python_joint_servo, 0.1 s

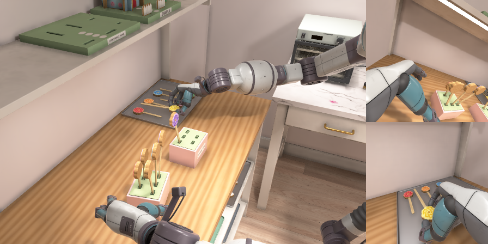R joints 40 50 -29 102 12 -61 105, 780 -409 34, 49 30 -82, 56 -83 3, 26, tips 24 25 136, 24 91 138, 8 52 78. L joints 51 52 -27 89 100 -47 18, 778 296 162, -2 -82 -57, -100 3 0, 119, tips 21 14 152, 30 -130 154, 6 -130 154. Torso joints 488. Base. Camera 622 886 786, 7 -85 -53, -99 -11 3
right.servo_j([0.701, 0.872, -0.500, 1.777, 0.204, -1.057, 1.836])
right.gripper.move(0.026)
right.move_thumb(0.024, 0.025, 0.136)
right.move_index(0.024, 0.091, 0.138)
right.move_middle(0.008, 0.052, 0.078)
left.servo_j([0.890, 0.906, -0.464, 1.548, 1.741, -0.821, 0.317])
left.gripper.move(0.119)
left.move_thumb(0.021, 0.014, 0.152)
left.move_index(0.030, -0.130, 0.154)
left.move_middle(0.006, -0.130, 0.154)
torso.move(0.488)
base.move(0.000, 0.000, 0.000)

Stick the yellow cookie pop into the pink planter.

right.servo_j([0.739, 0.918, -0.546, 1.818, 0.215, -1.062, 1.721])
right.gripper.move(0.011)
right.move_thumb(0.024, 0.028, 0.135)
right.move_index(0.024, 0.088, 0.138)
left.move_thumb(0.021, 0.013, 0.152)
